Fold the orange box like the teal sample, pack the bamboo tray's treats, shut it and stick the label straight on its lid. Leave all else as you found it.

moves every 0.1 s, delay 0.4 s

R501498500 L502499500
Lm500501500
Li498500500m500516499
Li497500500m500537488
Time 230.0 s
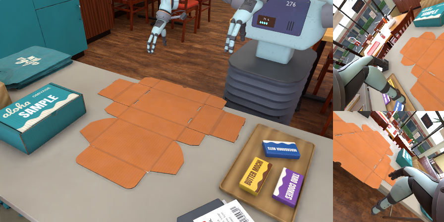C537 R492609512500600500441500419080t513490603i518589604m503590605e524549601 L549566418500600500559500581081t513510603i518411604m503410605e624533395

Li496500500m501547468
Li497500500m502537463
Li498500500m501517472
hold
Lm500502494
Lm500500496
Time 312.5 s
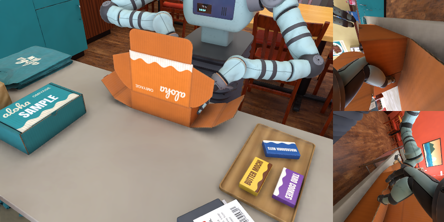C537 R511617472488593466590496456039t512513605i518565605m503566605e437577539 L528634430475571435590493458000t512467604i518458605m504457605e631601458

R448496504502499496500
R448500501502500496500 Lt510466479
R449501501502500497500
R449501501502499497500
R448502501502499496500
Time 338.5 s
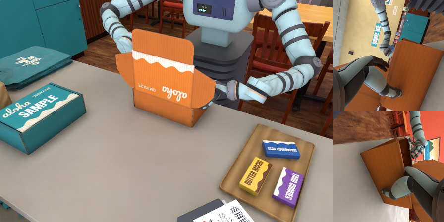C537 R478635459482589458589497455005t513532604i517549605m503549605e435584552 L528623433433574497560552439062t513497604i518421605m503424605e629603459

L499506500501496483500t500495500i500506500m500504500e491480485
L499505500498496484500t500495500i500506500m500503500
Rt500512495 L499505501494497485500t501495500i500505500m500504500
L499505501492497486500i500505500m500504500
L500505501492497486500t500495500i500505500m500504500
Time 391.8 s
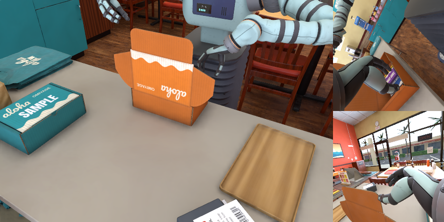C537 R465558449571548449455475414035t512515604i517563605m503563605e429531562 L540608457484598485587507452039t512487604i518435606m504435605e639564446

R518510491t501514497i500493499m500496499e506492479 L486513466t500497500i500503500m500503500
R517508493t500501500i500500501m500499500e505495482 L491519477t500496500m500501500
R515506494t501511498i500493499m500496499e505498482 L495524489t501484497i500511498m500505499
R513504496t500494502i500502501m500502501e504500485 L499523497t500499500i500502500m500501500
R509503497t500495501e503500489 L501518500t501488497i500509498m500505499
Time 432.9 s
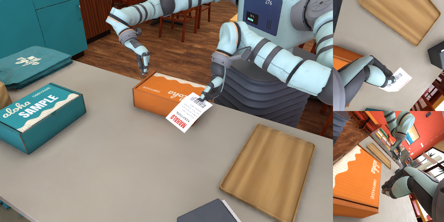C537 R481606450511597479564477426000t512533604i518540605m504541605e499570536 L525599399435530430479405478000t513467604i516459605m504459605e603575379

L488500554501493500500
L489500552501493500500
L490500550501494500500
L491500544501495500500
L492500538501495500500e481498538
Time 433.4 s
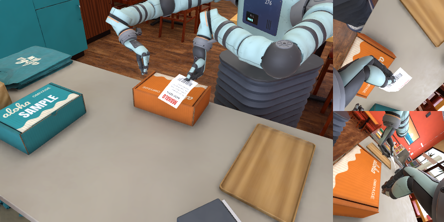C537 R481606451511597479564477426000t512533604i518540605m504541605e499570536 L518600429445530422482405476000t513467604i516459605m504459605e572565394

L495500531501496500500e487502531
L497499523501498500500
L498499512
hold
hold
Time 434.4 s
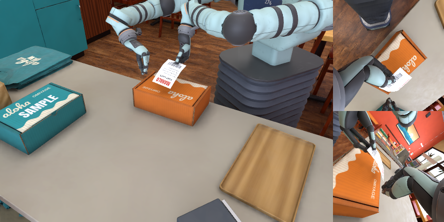C537 R481606451511597479564477426000t512533604i518540605m504541605e499570536 L510601458456531416485405473000t513467604i516459605m504459605e552556424

hold
hold
L501498500
hold
R506498499 L501502500499497498500
R513499497 L500509499497493494500
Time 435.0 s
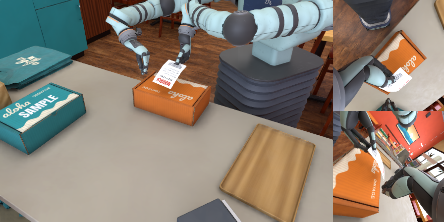C537 R481606451511597479564477426000t512533604i518540605m504541605e499570536 L511601458456531416485405473000t513467604i516459605m504459605e552556424

R522500495 L500513498497493494500
R531500493 L501513499498497497500
R535501492 L502512501503500498500e501508500
R535502491 L504511504509500496500e502510495
R531505492 L505511505513500493500
R524511494501500500500 L504512504514500492500
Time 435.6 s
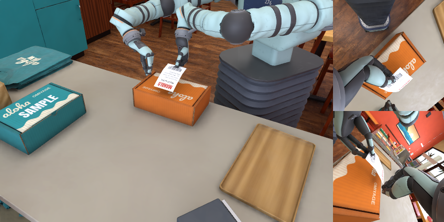C537 R486606450511597479564477426000t512533604i518540605m504541605e499571538 L510605457464531412481405475000t513467604i516459605m504459605e551557428

R515513496 L502508502511500495500
R507514498 L501503500505500498500
R503515500e503506498
R501515501 L501499499
R501514501
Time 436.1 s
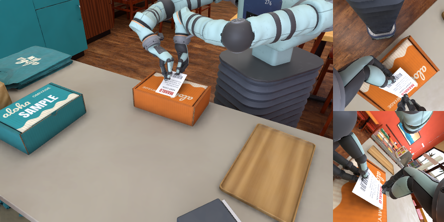C537 R502610446511597480563478426000t512533604i518540605m504541605e499575540 L512613459468548418472413460000t513467604i516459605m504459605e552563425

R501512500 L501498499
R501510500t501506499i500498499m500498500 Lt500492498i500506498m500502499
Rt503512496i499492496m500495498 Lt500499500i500501500m500501500
Rt504518492i498487493m500492496 Lt500501500i500499500m500499500
Ri498488494 Lt500501499i500498500m500499499
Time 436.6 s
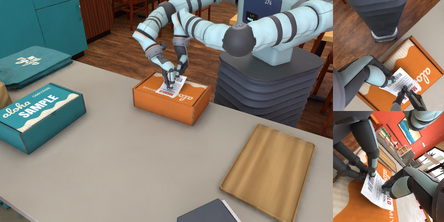C537 R504618445511597480564477426000t511534603i518541605m504541605e501579540 L512615459469552420471415456000t513467604i516459605m504459605e553565424

Lt500502499i500498500m500498499
Lt500503499i499497500m500498499
Rt505517493i500489495 Lt501509500i500487500m500489500
Lt501508500i501485499
Lt500504501i502482498m500492500
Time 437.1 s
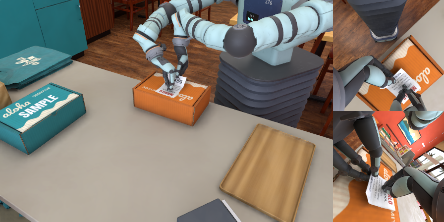C537 R504619445511597480563477426000t510539602i517539604m503541605e501580539 L512615459469552420471415456000t512469605i516457605m503457606e553566424

Li503489496
Li501499500
Rt505515493m502494497 Lt500499500i500506501
Ri500490495
hold
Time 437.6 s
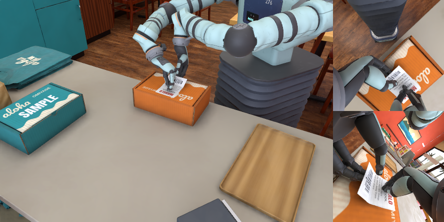C537 R504619445511597479563477426000t509540602i516538604m502541605e501580539 L512614459469552420471415456019t513477604i517444605m503446605e553566424

Rt505516492i500489494m501492496
Li500502500
hold
Rm500492496 L500499500
hold
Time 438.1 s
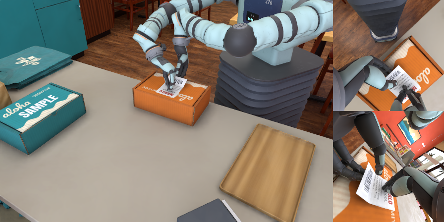C537 R504619445511597479563477426000t510540602i517539604m504542605e501580539 L512614459469552420471415456018t513476605i517445605m503445605e553565424

hold
L499500498506500497500
L499500497511500494500
L499500497513500493500
Rt504509497i500494498m501495498 L499500497515500492500
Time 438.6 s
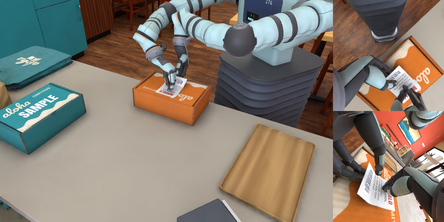C537 R504619445511597479563477426000t510540602i516539604m503542605e501580539 L512614459469552420471415456017t513476605i518446605m503446605e553565424

Rt503500500i502500501m500498500 L499500497516500491500
Rt502498500i502501501m499499500 L499500497516500491500
Rt503505497i501496498m500496498 L500500499514500493500
Rt504513493i498490495m500494497 L501499500512500494500
Rt504516492i498488494m501493496 L501499501507500496500
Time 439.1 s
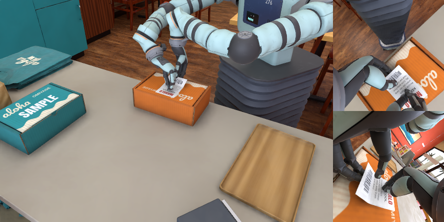C537 R504619445511597479563477426000t510540603i517539604m504543605e501580539 L511616459477572435461432438017t513476605i518446605m503446605e556569419

Rt504516493m501492496 L502499503
Rm502493497 L503499506
Rt504513494m502493497 L503499506
Ri499489495 L503499505498500501500
L504498506497500502500
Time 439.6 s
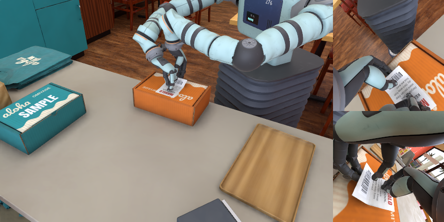C537 R504619445511597480563477426000t511542601i518538604m502541604e501580539 L512616459485586451455451426017t513476605i517446605m503446605e558573416

Rt503510495i500492497m500494498
Rt501503498i500498499m499497499 L501498502
Rt500496501i500503501m499499501
Ri500504501
Rm500500501
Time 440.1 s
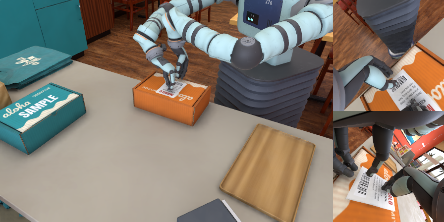C537 R504619445511597479564477426000t511542602i518537604m504542605e501580539 L513616462484584449456447427017t513476605i517446605m503446605e558572418

Rt500497500
Ri501503501 L500500499
Rt499497500i502503501
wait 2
R498497499 L505493497
R497489497m499501501 L511488492499500501500
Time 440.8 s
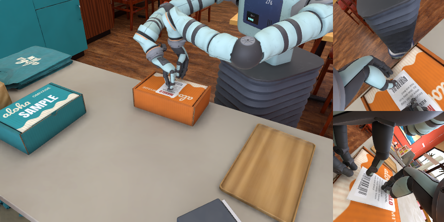C537 R504619445511597479564477426000t511539601i519538604m503542604e501580539 L513616463484584449456447427017t513476605i517446605m503446605e557572418

R497489493t498497500i502504501m499501501 L518489485498500503500e510498479
R498493492 L523492479497501506500
R499496492m500501501 L522497476497501508500
R499498492 L519501478497500508500
R497498493 L515503482497500506500
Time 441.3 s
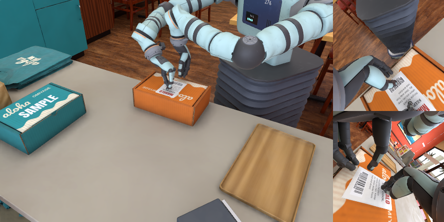C537 R503617444511597480563477426000t511539601i520538604m502541605e501579538 L516613460483584448457446428017t513476605i517446605m503446605e558570415

R497499493 L510504487497500504500
R498506496t500499501 L505510493
R500512500m500499499 L502516498
R503509504 L501511501
R504504509i501503501 L501503501
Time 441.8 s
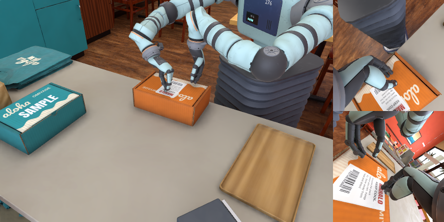C537 R501616439511597480564478426000t509537601i520538604m502543606e502577533 L526613449471577444464437432017t513476605i517446605m503446605e568572401

R507504514500499500500m501499500
R510504519t500500501 Li500499500m500495502
R513504523m501498500 Lm500494502
R515504526i500502501 Lm500494503
R515504527 Lm500493503
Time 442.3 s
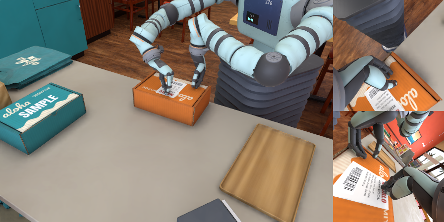C537 R502619441511597479564477426000t509537601i520538604m502543605e502579533 L527617448470577443464436432015t513476605i517447605m503450604e570576400

R514504527e499501527 Li501498501m500492503
R512504522
R509504516 Lm500491503
R506504509
Lm500490503
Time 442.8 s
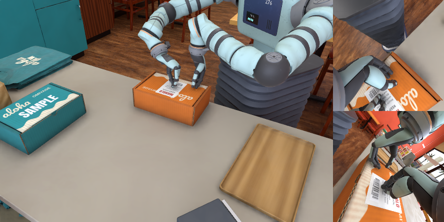C537 R509619453510597478564477427000t510538602i520540605m502543606e501582548 L527617448471577443464436432015t513476605i517447605m504449604e570576400

Ri499500500 Li500498500m500490502
hold
R501502501t500499500 L500500499t500502500i499496500m500488502
R501493501t499492501i501505501m500505501 L500491499t500507500i499490500m500481501e499497500
R500482502t499495501i500504501m500502500 L503480498t500502500i499495501m499485502
R495468505t499489501i501511502m500509500 L516471493499504501500t500506500i500494500m500488500
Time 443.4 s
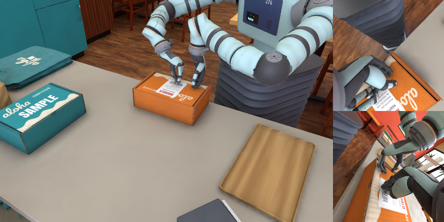C537 R511619459511597479564477427000t510538602i519540605m502543605e500581555 L527617448471577443464436432016t513476605i518446605m504448605e570576400

R489461510t501486501i500516502m500513500 L530468486499508501500t500510500i500493500m500496499
R479468517t502482501i500521501m501515500 L537474481500510500500t500515500i501488500m500494499
R469478523t502481501i500521500m501516500 L539481479500510499500t500518500i500484500m500491499
R464485526t502481501i499519499m501518500 L536486480500510499500t500519500i500483500m500486500e529493477
R463488526t501481500i499521498m500520499 L531488483500509499500t500518498i500486499m500484499e527495481
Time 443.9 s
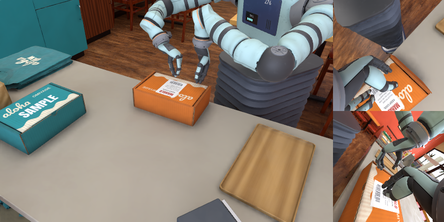C537 R509610460511597479564477427003t509530603i519544606m502549606e499577556 L531608445467576444462435434034t512481605i517438606m503431606e571570397

R464490526t501484500i499520498m500520499 L526490487500507499500i500489498m500489500e523494485
R466490525t501484498i500517497m500517499 L520492490499505499500e517494489
R470490522t501489499i500511498m500511500 L511495495m500498500
R474491519 L504498499
R479493515t501498500
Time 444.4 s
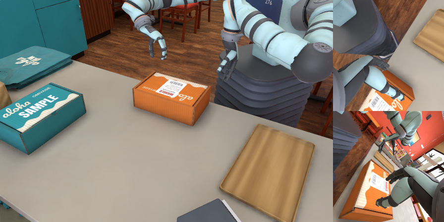C537 R490600473511597479564477427060t511502604i518575607m503576606e497569563 L549599436457576451451435442080t512507604i518415605m503414605e586563384

R485495511 L501499500
R493497506
R499498502
hold
hold
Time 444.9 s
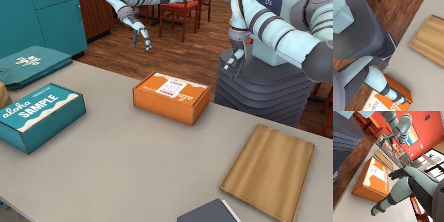C537 R475596483511597479564477427080t512489603i518589604m503590605e497565565 L553598434457576452448435444081t512511603i518411604m503410605e591560381

hold
hold
R502499499
L502498501
hold
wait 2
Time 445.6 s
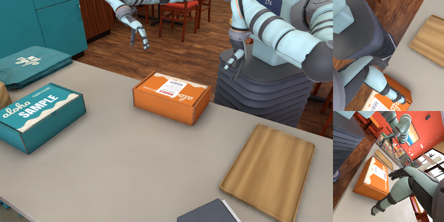C537 R474595484511597480564477427080t513489603i518589604m503590605e496565565 L553598434457576452448435444081t512511603i518411604m503410605e591560381

hold
hold
hold
hold
hold
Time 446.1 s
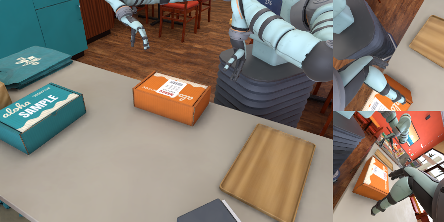C537 R474595484511597480564477427080t513489603i518589604m503590605e496565565 L553598434457576452448435444081t512511603i518411604m503410605e591560381

hold
hold
hold
hold
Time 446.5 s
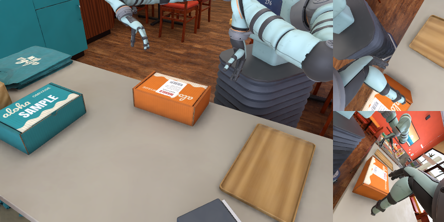C537 R474595484511597480564477427080t513489603i518589604m503590605e496565565 L553598434457576452448435444081t512511603i518411604m503410605e591560381

hold
hold
hold
hold
hold
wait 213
done
